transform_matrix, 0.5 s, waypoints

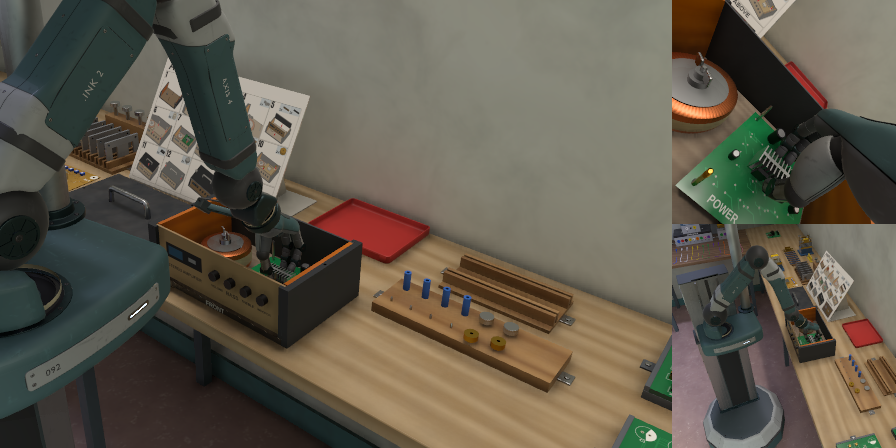R 131 471 61, 3 -3 -100, 13 99 -2, 29, tips 15 24 124, 21 68 125, 4 69 125. Base. Camera 681 -410 722, -39 79 -48, 88 47 5
matrix: -0.992 0.125 0.035 0.131 0.124 0.992 -0.026 0.471 -0.038 -0.022 -0.999 0.061; gripper: 0.029; thumb: 0.015 0.024 0.124; index: 0.021 0.068 0.125; middle: 0.004 0.069 0.125
base: 0.000 0.000 0.000

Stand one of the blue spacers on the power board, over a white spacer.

matrix: -0.992 0.124 0.034 0.131 0.124 0.992 -0.026 0.470 -0.037 -0.022 -0.999 0.148; gripper: 0.032; thumb: 0.016 0.024 0.124; index: 0.021 0.070 0.126; middle: 0.004 0.070 0.126
